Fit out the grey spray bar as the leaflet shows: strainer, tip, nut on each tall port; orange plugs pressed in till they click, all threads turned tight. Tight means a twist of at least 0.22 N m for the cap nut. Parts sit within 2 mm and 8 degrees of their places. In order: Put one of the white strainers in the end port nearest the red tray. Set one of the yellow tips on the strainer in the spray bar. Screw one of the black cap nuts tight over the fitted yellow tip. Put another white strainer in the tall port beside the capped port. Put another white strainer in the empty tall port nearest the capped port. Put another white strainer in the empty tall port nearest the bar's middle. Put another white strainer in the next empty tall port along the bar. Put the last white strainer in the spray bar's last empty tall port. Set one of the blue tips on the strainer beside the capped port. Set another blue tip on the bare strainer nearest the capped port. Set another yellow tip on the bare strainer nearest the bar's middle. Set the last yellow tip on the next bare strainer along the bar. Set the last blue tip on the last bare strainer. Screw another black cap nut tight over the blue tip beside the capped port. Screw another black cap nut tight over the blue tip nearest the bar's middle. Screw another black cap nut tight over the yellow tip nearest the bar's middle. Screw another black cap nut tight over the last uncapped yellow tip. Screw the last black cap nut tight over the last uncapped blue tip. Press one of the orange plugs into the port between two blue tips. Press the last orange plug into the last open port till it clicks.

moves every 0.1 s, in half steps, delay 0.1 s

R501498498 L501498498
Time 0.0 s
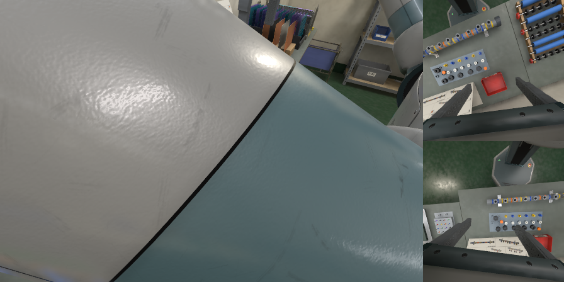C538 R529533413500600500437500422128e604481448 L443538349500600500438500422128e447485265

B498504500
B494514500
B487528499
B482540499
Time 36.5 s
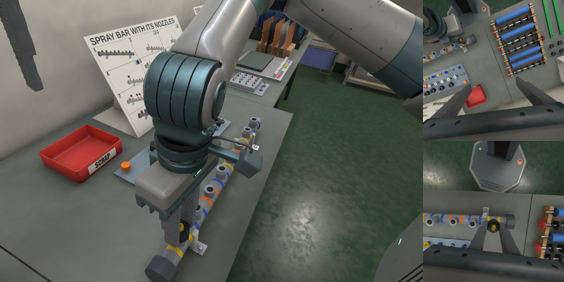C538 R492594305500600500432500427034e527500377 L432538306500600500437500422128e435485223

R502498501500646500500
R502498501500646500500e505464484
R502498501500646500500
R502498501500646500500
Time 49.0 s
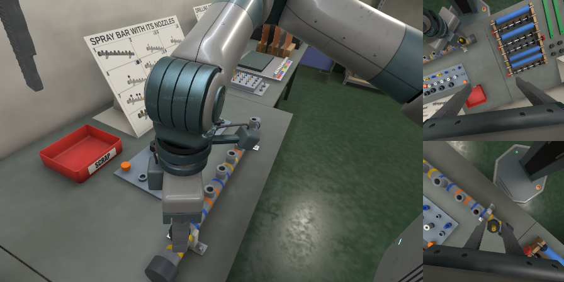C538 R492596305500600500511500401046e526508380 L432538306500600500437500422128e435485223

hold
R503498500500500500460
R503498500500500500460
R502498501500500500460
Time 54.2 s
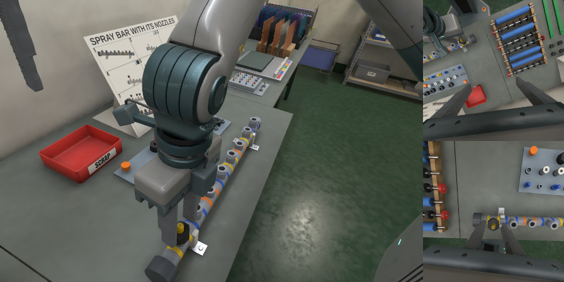C538 R492591305500600500554500584045e532476363 L431538306500600500437500422128e435485223

R479428567500500500489
R468442594
R461464614e541516564
R458486624
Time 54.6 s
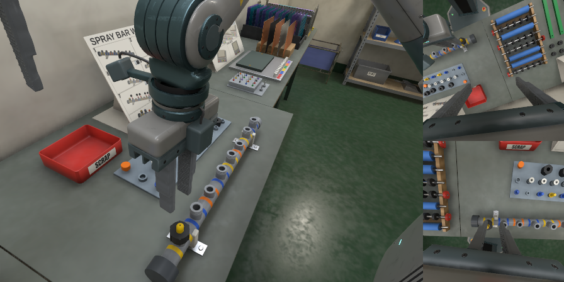C538 R489579314499600500553500585034e540473371 L432538306500600500437500422128e435485223

R456506627
R457524626
R457540623
R459552620
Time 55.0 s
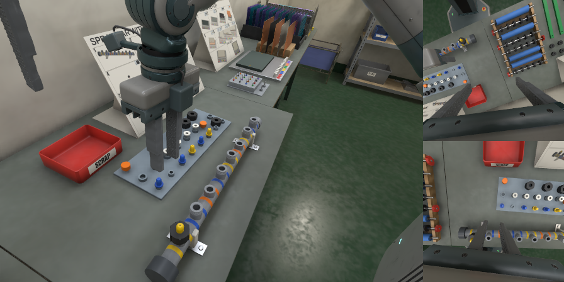C538 R481579334500600499553501585034e545479381 L432538306500600500437500422128e435485223

R462562612
R466566600
R474568581
R480566560
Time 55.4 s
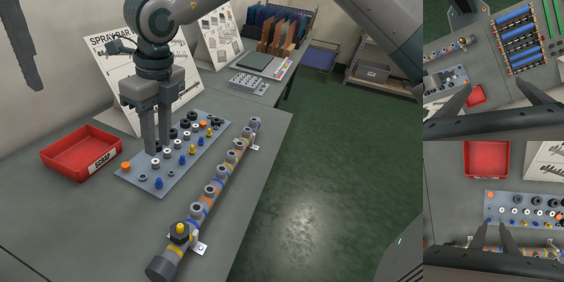C538 R474589353500600499554500584034e545489389 L432538306500600500437500422128e435485222

R487558540e486540509
R493546522
R497530510
R500516503
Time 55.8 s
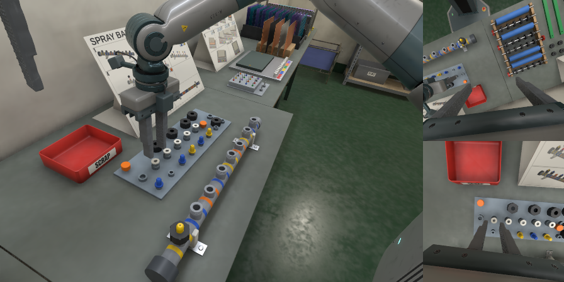C538 R471599361500600500553500584034e543496391 L432538306500600500437500422128e435485222

R502506501
hold
hold
hold
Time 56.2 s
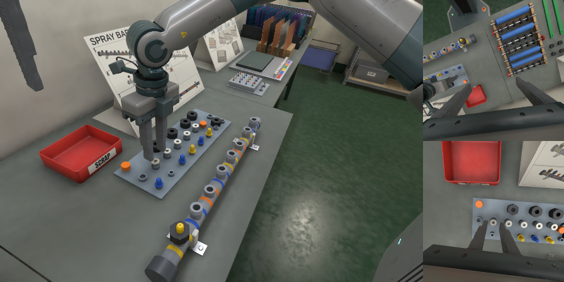C538 R471601362500600500554500584034e543497392 L432538306500600500437500422128e435485222

R503508500
R503516500
R503524500
R501526498
R501524498
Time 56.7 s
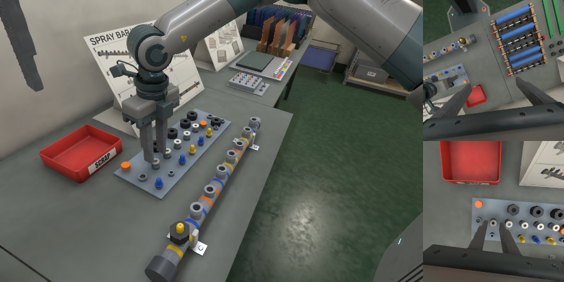C538 R471604362500600500553500585034e542499392 L432538306500600500437500422128e435485222

R501520498
R502516501
R502510501
hold
